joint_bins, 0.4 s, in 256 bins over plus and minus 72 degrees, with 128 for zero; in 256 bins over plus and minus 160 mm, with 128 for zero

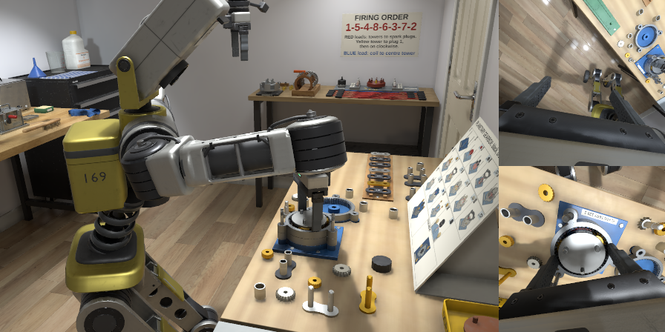R joints 105 33 -107 110 -80 78 -104, 398 -101 893, 0 0 -100, 3 100 0, 93. L joints -10 133 42 84 134 -115 24, 339 340 1229, 0 0 -100, 0 -100 0, 110. Torso joints 342. Base. Camera 54 -972 1366, 21 91 -35, 97 -24 -3

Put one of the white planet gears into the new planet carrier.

133 130 130 128 133 131 129 214 128 128 128 128 128 128 128 255 129 128 128 128
